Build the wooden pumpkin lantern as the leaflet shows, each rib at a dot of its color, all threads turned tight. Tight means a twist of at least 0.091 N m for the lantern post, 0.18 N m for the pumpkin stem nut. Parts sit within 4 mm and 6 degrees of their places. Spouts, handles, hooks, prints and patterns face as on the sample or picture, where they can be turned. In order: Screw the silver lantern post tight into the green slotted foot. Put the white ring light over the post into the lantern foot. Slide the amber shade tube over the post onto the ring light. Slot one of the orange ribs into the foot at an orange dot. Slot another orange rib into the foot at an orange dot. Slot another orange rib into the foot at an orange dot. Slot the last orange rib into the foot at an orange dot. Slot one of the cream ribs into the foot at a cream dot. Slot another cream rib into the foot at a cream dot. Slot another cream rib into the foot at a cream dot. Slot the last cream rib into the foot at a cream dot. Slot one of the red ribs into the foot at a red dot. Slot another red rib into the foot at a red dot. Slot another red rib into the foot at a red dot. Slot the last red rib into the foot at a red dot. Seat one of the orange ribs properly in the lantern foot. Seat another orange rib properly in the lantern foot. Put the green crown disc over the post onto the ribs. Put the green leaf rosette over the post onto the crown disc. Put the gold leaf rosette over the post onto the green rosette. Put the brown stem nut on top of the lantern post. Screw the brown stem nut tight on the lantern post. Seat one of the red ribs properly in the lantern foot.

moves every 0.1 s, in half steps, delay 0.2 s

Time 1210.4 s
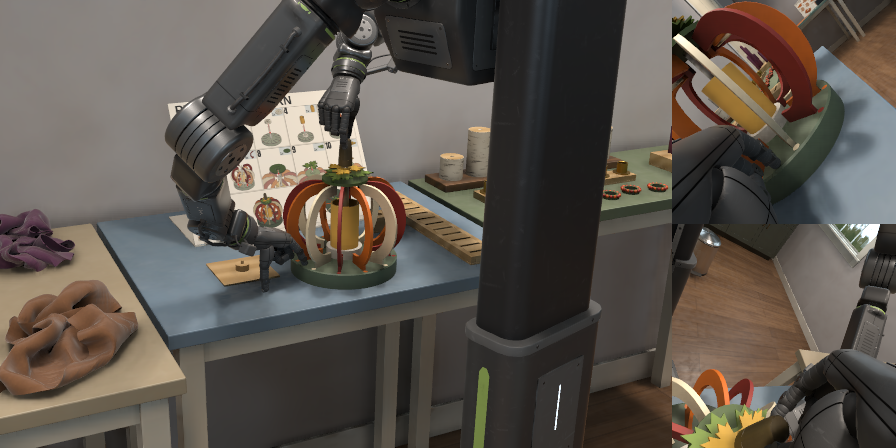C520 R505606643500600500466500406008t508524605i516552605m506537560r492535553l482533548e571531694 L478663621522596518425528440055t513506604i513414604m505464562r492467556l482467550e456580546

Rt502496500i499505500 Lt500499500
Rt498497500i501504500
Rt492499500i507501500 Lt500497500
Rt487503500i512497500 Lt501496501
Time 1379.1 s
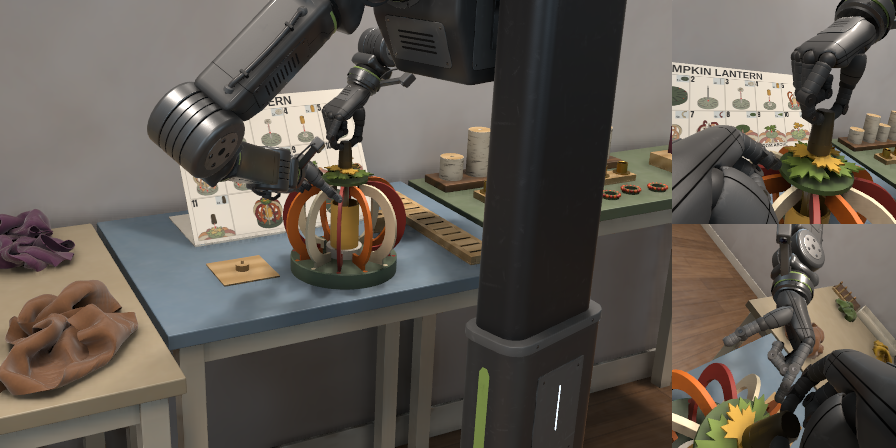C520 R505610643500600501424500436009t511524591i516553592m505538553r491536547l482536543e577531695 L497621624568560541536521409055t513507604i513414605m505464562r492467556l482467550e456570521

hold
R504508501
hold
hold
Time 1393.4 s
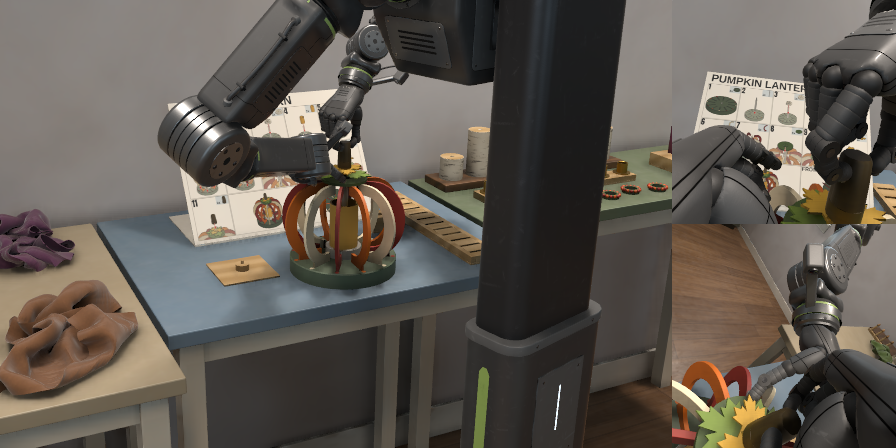C520 R505611643499600501448500415009t519525591i515555591m505538552r491536547l482535543e572531695 L496618640548560564568521430055t514506603i513414605m505464562r492467556l482467550e457577532

R505504497
hold
hold
R502500499
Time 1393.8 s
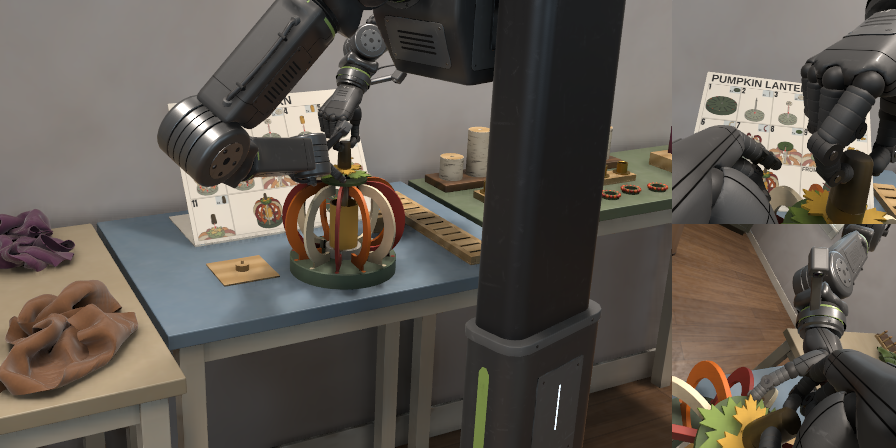C520 R505611643500600501451501413009t519525591i515555591m505538552r491536547l482535543e572531695 L496618640548560564568521430056t514507603i513414605m505464562r492467556l482467550e457577532

Lt501496500
hold
hold
R502500499t498523485
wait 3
Rt498517491i503484491
Rt499505498i501495498
Rt500499500i499500500
Rt501498500i496502500
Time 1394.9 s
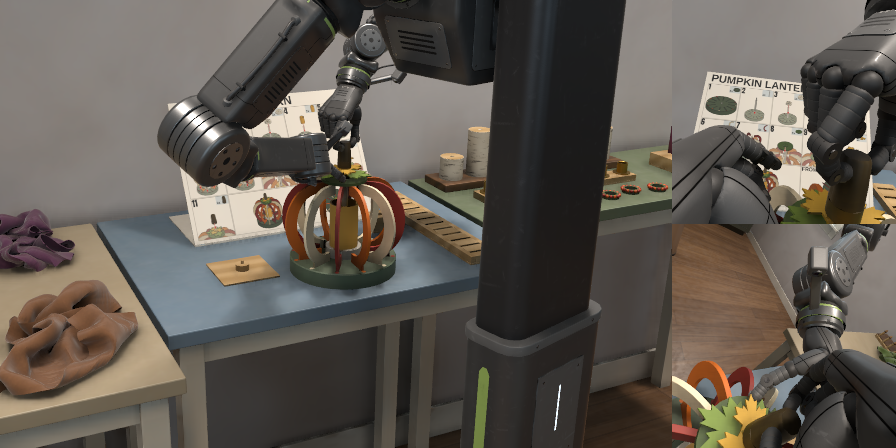C520 R505610643500600501451501413009t519525591i516555591m505538552r491536547l482535543e572531695 L496618640548560564568521430054t515506603i513414605m505464562r492467556l482467550e457577532

Rt501498500i498503500
Rt500497500i499503500 Lt500498500
Rt499494501i499505500m500499502r500500501l500500501
Rt497495500i499503500m500499505r500499503l500498502
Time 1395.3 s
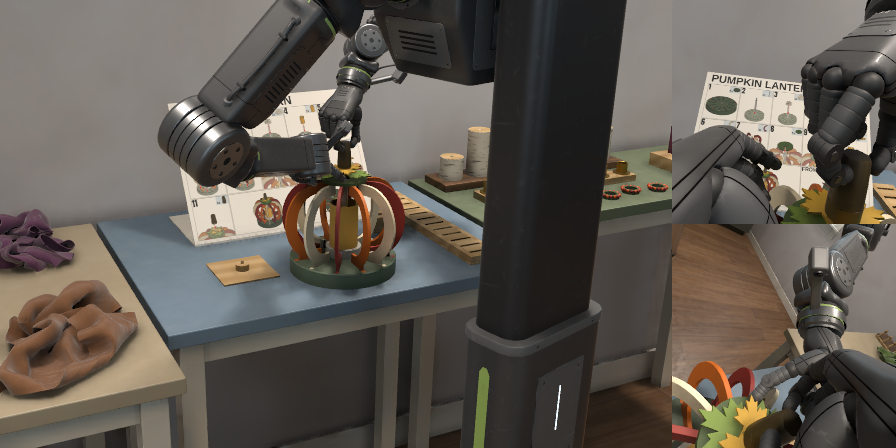C520 R505611643500600501451501413011t519523591i515556592m505538552r491536547l482535543e572532695 L496618640548560564568521430054t515506603i513414605m505464562r492467556l482467550e457577532

Rt496497500r500498506l501498505
Rm500500505r500500504l500499503
R502498499500502500500t498500500m500500505r500500502l500500502 Lt499497501
R502502499500508500500r500500502l500500501
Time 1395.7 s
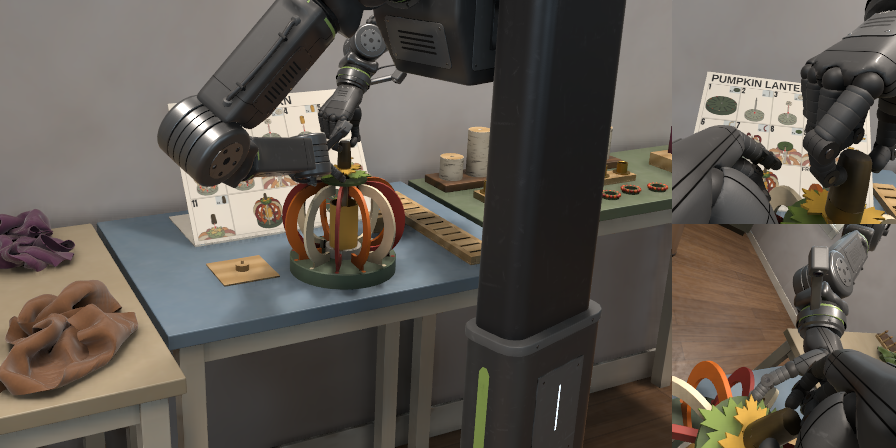C520 R505611643500600501451501413018t517518591i514560592m505537556r491535550l482534545e572532695 L496618640548560564568521430054t515506603i513414605m505464562r492467556l482467550e457577532

R502504499499514502500t499500500m500499503
R502504499499520502500l501500501
R502502499499522502500m500500501r500500502l501500501
R502500499500524500500l500500501
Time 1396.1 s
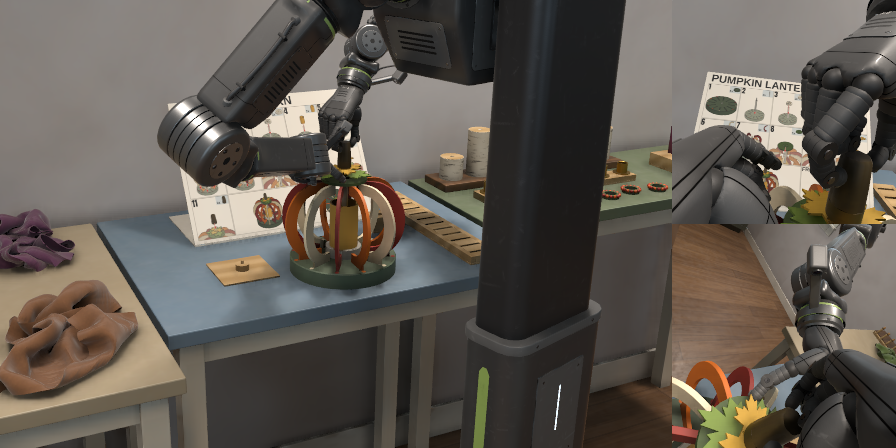C520 R505611643500600501449501414018t515518591i514560592m505537561r491534553l481533547e572531695 L496618640548560564568521430055t514507603i513414605m505464562r492467556l482467550e457577532

R502500499500524500500l500500501
R502500499498524499500l500500501e501484502
R502500499498524499500
R502498501500524500500
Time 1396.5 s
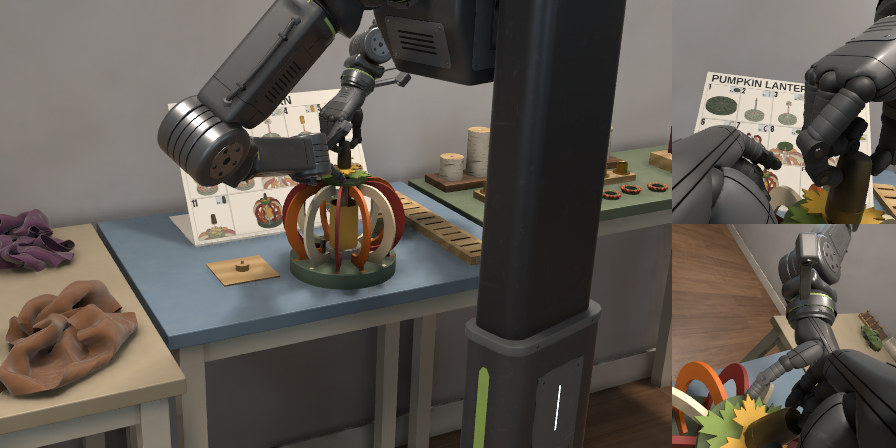C520 R505611643500600501439501421018t514518591i514560592m505537562r491534555l482533549e573530695 L496618640548560564568521430055t514506603i513414605m505464562r492467556l482467550e457577532

R500498500500524500500
R500498500499522502500
R500500500499520502500
hold
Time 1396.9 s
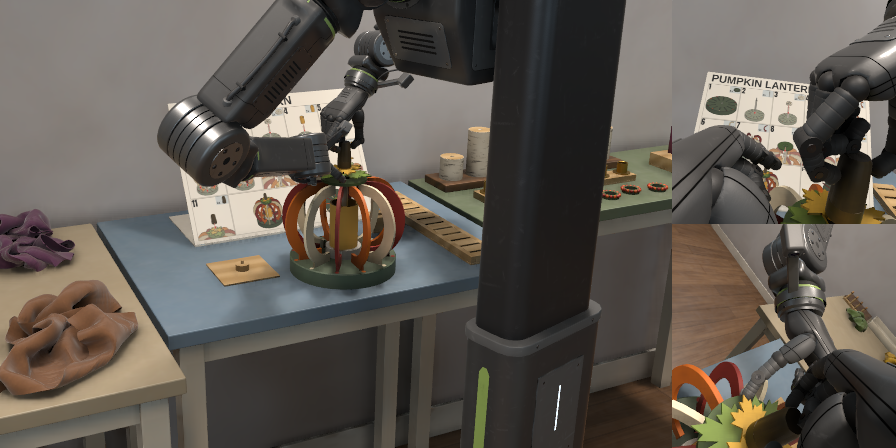C520 R505611643500600500428501431018t514518591i514560592m505537562r491534555l482533549e574529695 L496618640548560564568521430055t514506604i513414605m505464562r492467556l482467550e457577532

R502500499500508500500 Lt500497500
hold
hold
hold
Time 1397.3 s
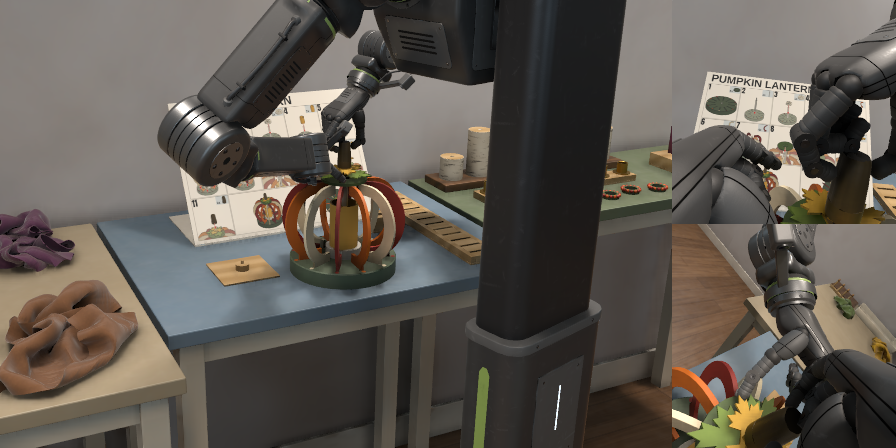C520 R505611643500600500422500437018t514518591i514560592m505537562r491534555l482533549e576531695 L496618640548560564568521430054t514506604i513414605m505464562r492467556l482467550e457577532

hold
R500498500
R499496502t500503500i500497500e494490500
Rt501509500i501495500
Rt501510500i501495500
Rt500503499i501495500
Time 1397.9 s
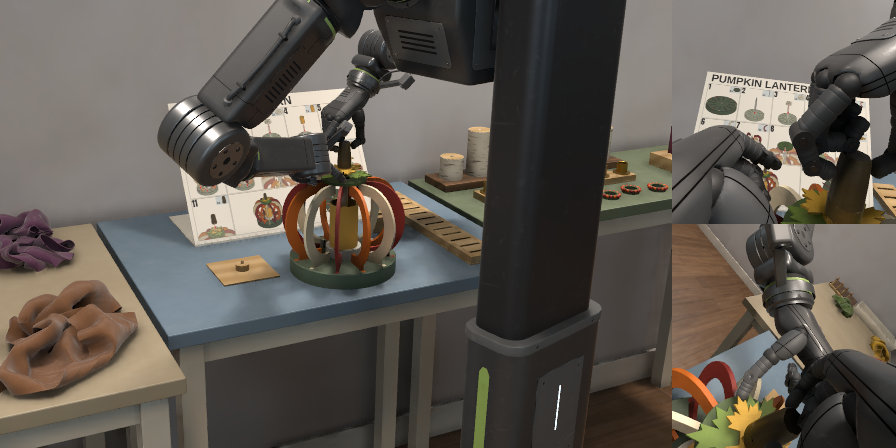C520 R505611643500600500422500437017t514519591i514560592m505537562r491534555l482533549e576531695 L496618640548560564568521430054t514506603i513414605m505464562r492467556l482467550e457577532

Rt499496499i500499500
Rt500505496i501491496m500500499
Rt501516492i503483490m500500497r500500498l501500498
Rt503523488i505478485
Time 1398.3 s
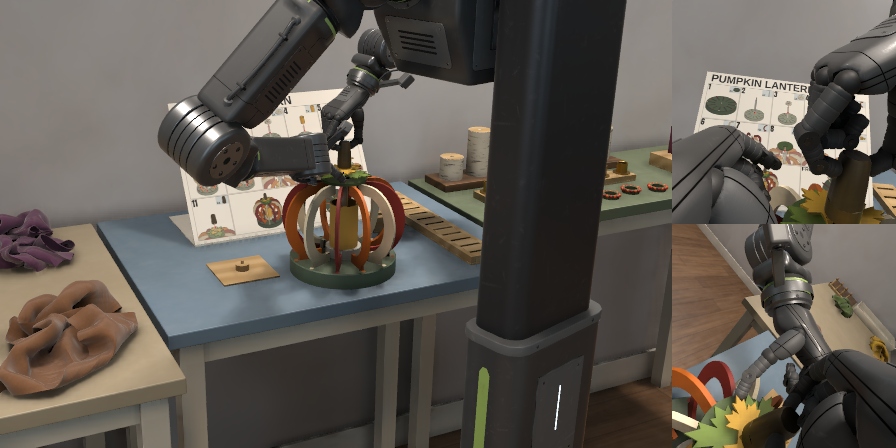C520 R505611644500600500422500437011t515523591i515556592m505537562r491534555l482533549e575530695 L496618640548560564568521430054t514506603i513414605m505464562r492467556l482467550e457577532

Rm500500497r500500498
Rt503524486i504476484m500500497r500500498l501500498
Rt503524486r500500498
Rm500500497r500500498l500500498
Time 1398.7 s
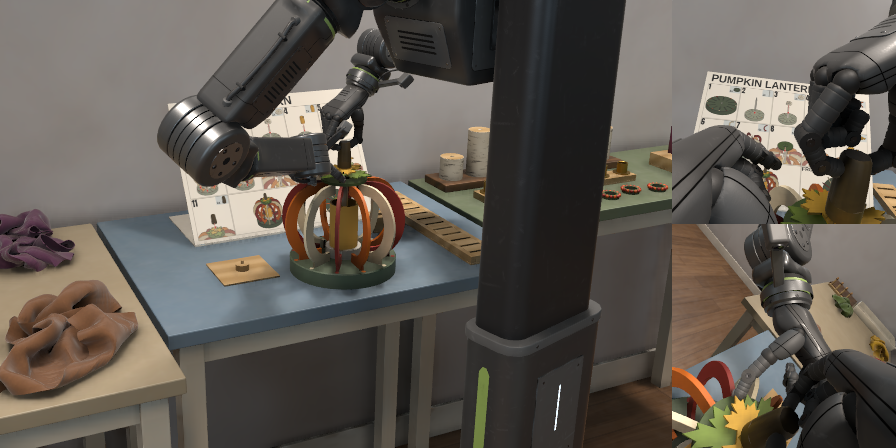C520 R505611644500600500422500438009t514524590i515554592m505537559r491534553l482533548e575530695 L496618640548560564568521430054t514506603i513414605m505464562r492467556l482467550e457577532

Ri506476483r500500498l500500498
hold
Rm500500498r500500498l500500498
hold
hold
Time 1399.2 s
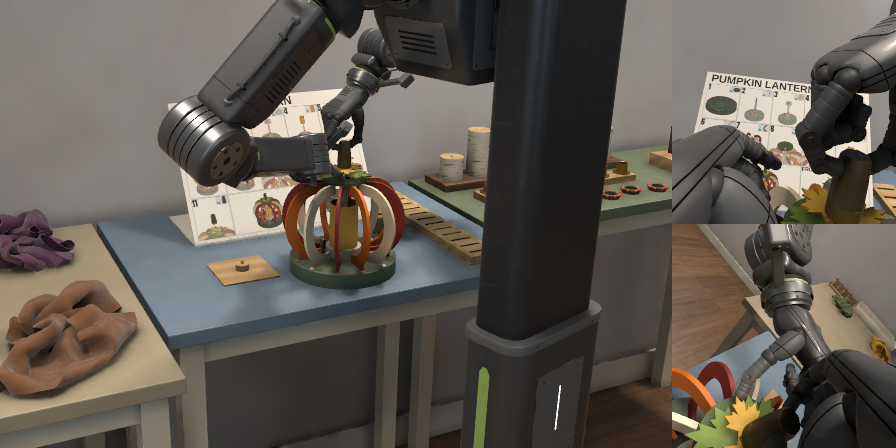C520 R505610644500600500422500437009t514524591i514554592m505537555r492534550l482533545e575530695 L496618640548560564568521430054t514506603i513414605m505464562r492467556l482467550e457577532

R500502500500494500500m500501498r500501498l500501499
R500504500500488500500 L499500502
R500504500500482500500
R500504500500480500500e484492497 L498500501
R500506500500480500500
